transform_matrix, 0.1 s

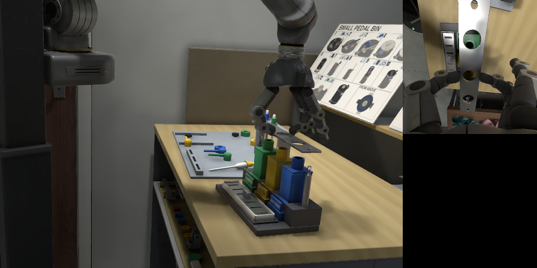R 352 -526 1003, 0 0 -100, 91 -41 0, 37, tips 0 -31 159, 30 95 176, 0 29 160, -30 98 175. Base. Camera -450 -1146 1234, 64 73 -24, 76 -65 6
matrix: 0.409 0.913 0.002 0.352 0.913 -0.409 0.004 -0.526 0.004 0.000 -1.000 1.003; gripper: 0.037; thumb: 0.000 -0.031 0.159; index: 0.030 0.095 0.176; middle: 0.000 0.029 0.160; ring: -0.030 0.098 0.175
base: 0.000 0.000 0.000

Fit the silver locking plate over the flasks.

matrix: 0.404 0.915 0.006 0.344 0.915 -0.404 -0.006 -0.538 -0.003 0.008 -1.000 0.988; gripper: 0.022; thumb: 0.000 -0.024 0.155; middle: 0.000 0.016 0.155; ring: -0.030 0.098 0.176
